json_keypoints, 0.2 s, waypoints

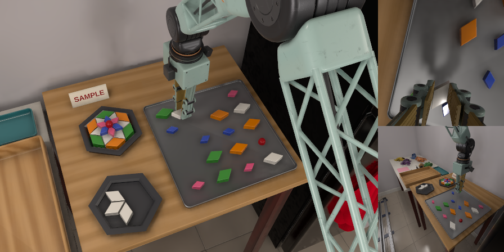R 885 11 74, 1 0 -100, -99 -12 -1, 26. Camera 184 319 1026, 53 -25 -81, -38 -92 4
{"arm": {"points": [883.3, 11.5, 193.9, 907.5, 14.2, 74.2, 862.0, 8.6, 73.6]}}

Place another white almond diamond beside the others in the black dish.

{"arm": {"points": [807.4, 85.9, 193.9, 829.7, 87.6, 73.9, 785.0, 84.9, 73.9]}}
